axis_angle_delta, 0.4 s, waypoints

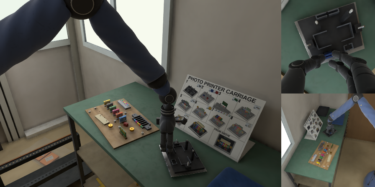R -69 -1016 46, -10 1 -99, -78 62 8, 12, tips 0 -19 176, 15 20 178, -15 11 176. Base. Camera -692 -567 736, 79 -39 -47, -45 -89 -1

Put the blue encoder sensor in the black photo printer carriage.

position: 0.1 0.1 -0.1; rotation: 0.75 -0.62 0.23 0.1; gripper: 1.3; thumb: 0.0 -0.1 0.0; index: 0.0 0.0 0.0; middle: 0.0 0.1 0.0
base: 0.0 0.0 0.0
